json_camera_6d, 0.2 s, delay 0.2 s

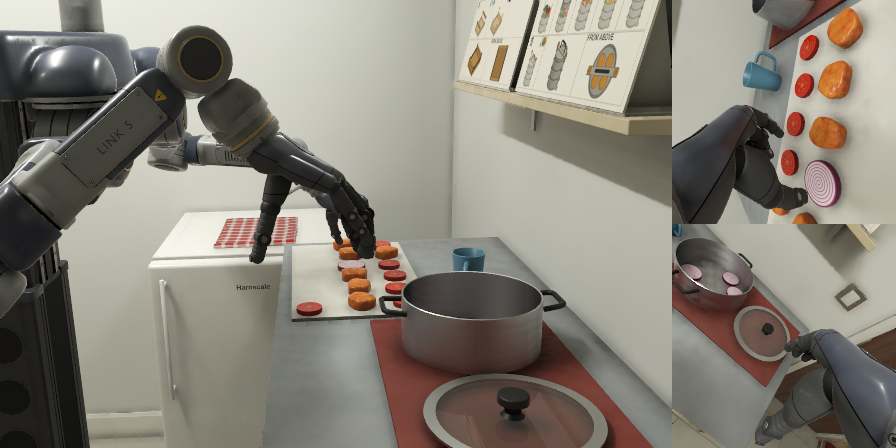R -30 28 770, 2 97 25, 98 -8 20, 96, tips 15 -12 123, 21 106 124, 4 106 125, -13 107 122, -28 104 102. L 42 40 1483, 28 79 55, -80 -13 58, 49, tips 15 -3 125, 15 -91 126, 6 -43 74, -10 -40 66, -21 -39 59. Base. Camera 490, -2 -97 -25
{"right": {"position": [-0.030, 0.028, 0.770], "rotation": [-0.218, -0.239, 0.946, 0.976, -0.078, 0.205], "gripper": 0.096, "thumb": [0.015, -0.012, 0.123], "index": [0.021, 0.106, 0.124], "middle": [0.004, 0.106, 0.125], "ring": [-0.013, 0.107, 0.122], "little": [-0.028, 0.104, 0.102]}, "left": {"position": [0.042, 0.040, 1.483], "rotation": [-0.528, 0.604, -0.597, -0.802, -0.125, 0.583], "gripper": 0.049, "thumb": [0.015, -0.003, 0.125], "index": [0.015, -0.091, 0.126], "middle": [0.006, -0.043, 0.074], "ring": [-0.010, -0.040, 0.066], "little": [-0.021, -0.039, 0.059]}, "base": [0.000, 0.000, 0.000]}

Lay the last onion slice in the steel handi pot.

{"right": {"position": [-0.029, 0.028, 0.770], "rotation": [-0.218, -0.239, 0.946, 0.976, -0.079, 0.204], "gripper": 0.096, "thumb": [0.015, -0.012, 0.123], "index": [0.021, 0.106, 0.124], "middle": [0.004, 0.106, 0.125], "ring": [-0.013, 0.107, 0.122], "little": [-0.028, 0.104, 0.102]}, "left": {"position": [0.026, 0.041, 1.521], "rotation": [-0.476, 0.615, -0.629, -0.843, -0.115, 0.525], "gripper": 0.049, "thumb": [0.015, -0.003, 0.125], "index": [0.015, -0.091, 0.126], "middle": [0.006, -0.044, 0.073], "ring": [-0.010, -0.040, 0.066], "little": [-0.021, -0.039, 0.059]}, "base": [0.000, 0.000, 0.000]}
